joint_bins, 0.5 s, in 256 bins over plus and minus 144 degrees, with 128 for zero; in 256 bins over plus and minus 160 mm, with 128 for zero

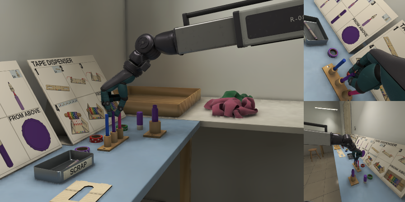R joints 16 80 151 22 -49 -38, 753 -139 902, 0 -1 -100, 98 20 0, 1, tips 15 40 122, 24 60 122, 6 52 123, -9 31 78, -18 32 70. Torso joints 707. Base. Camera 516 857 1117, 12 -98 -17, -99 -12 -1

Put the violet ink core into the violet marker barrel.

128 129 126 128 127 129 0 128 127 129 128 126 127 128 128 128 128 127 125 128 126 124 128 128 128 128
